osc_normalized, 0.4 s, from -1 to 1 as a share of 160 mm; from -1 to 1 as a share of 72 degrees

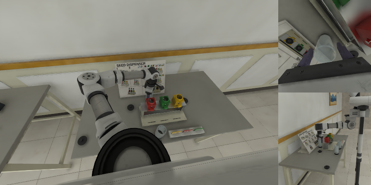R 688 -164 92, 0 0 -100, -87 49 0, 78. Base. Head -8 52. Camera 244 -11 709, 61 -9 -79, -15 -99 0

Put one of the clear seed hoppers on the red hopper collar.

[0.000, -0.001, -0.010, 0.000, 0.000, 0.000, 0.13, 0.000, 0.000, 0.000, 0.000, 0.000]
